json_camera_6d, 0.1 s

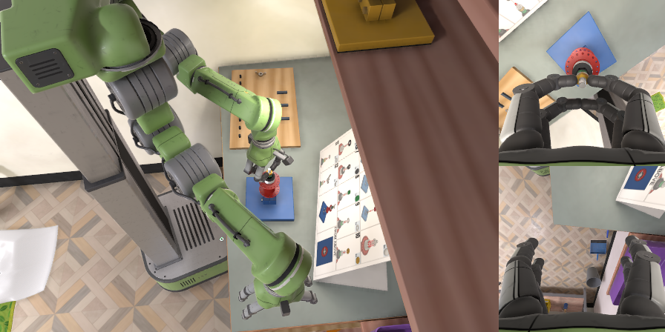R 61 283 764, 5 53 85, 98 -19 7, 126, tips 18 -74 147, 18 74 147, -18 74 147, -18 -74 147. L 44 12 1046, 5 53 85, -64 67 -38, 12, tips 19 14 130, 18 -14 130, -18 -6 126, -18 6 126. Base. Camera 1062, -5 -53 -85
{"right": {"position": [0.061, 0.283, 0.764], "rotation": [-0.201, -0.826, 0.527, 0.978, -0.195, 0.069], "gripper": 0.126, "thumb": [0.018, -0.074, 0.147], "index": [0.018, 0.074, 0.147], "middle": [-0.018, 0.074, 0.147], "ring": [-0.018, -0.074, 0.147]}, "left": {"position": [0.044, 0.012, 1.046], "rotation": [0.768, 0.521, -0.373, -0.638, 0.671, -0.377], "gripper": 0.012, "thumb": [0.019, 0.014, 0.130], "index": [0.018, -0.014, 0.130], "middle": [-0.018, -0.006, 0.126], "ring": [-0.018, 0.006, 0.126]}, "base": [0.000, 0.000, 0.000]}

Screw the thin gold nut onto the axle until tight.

{"right": {"position": [0.060, 0.283, 0.764], "rotation": [-0.201, -0.825, 0.527, 0.978, -0.195, 0.068], "gripper": 0.126, "thumb": [0.018, -0.074, 0.147], "index": [0.018, 0.074, 0.147], "middle": [-0.018, 0.074, 0.147], "ring": [-0.018, -0.074, 0.147]}, "left": {"position": [0.049, 0.009, 1.047], "rotation": [0.532, 0.703, -0.472, -0.845, 0.476, -0.244], "gripper": 0.000, "thumb": [0.018, -0.004, 0.118], "index": [0.018, 0.014, 0.110], "middle": [-0.018, 0.014, 0.112], "ring": [-0.018, -0.013, 0.112]}, "base": [0.000, 0.000, 0.000]}
